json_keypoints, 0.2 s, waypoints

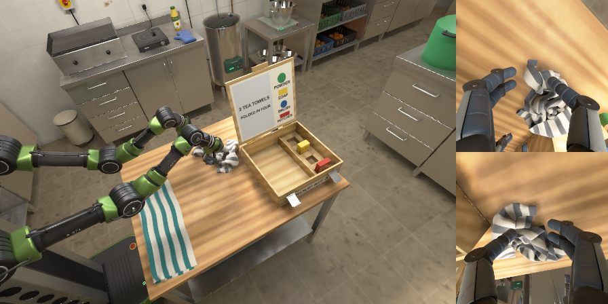R 830 -77 112, 5 13 -99, -95 32 0, 50, tips 0 -34 145, 12 33 146, -12 33 146. L 771 119 108, 0 0 -100, 91 41 0, 50, tips 0 34 145, 12 -33 147, -12 -33 146. Base. Camera 609 -722 952, 26 59 -76, 85 -52 -11
{"right": {"points": [824.7, -92.6, 230.6, 863.3, -88.4, 111.8, 796.9, -66.2, 111.6], "thumb": [0.0, -34.0, 145.3], "index": [11.5, 33.1, 146.4], "middle": [-11.5, 33.0, 146.3]}, "left": {"points": [770.8, 118.7, 227.5, 803.1, 133.6, 107.6, 738.9, 104.9, 107.4], "thumb": [0.0, 34.3, 145.4], "index": [11.5, -33.2, 146.8], "middle": [-11.5, -33.0, 146.5]}, "base": [0.0, 0.0, 0.000]}

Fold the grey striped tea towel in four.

{"right": {"points": [825.8, -91.3, 223.6, 864.1, -88.1, 104.7, 797.5, -65.8, 104.5], "index": [11.5, 33.2, 146.3], "middle": [-11.5, 33.2, 146.5]}, "left": {"points": [771.1, 118.9, 221.5, 803.4, 133.8, 101.7, 739.3, 105.2, 101.4], "thumb": [0.0, 34.6, 145.1], "index": [11.5, -32.9, 146.8], "middle": [-11.5, -32.9, 146.7]}}
